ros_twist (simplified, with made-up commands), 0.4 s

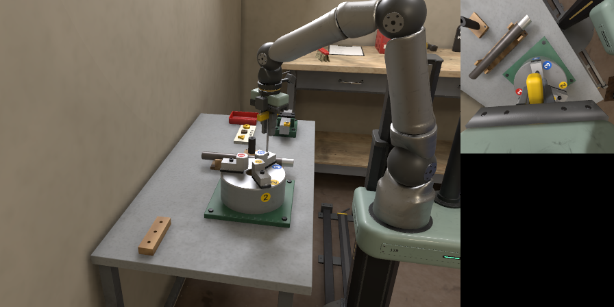R -87 -386 217, -1 1 -100, 56 83 0, 17. Base. Camera 1021 -273 677, -88 -18 -44, -20 98 0

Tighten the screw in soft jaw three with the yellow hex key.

twist: {linear: {x: 0.002, y: 0.001, z: -0.001}, angular: {x: 0.00, y: 0.00, z: -2.22}}
gripper: {position: 0.000}
cmd_vel: {linear: {x: 0.000, y: 0.000}, angular: {z: 0.000}}
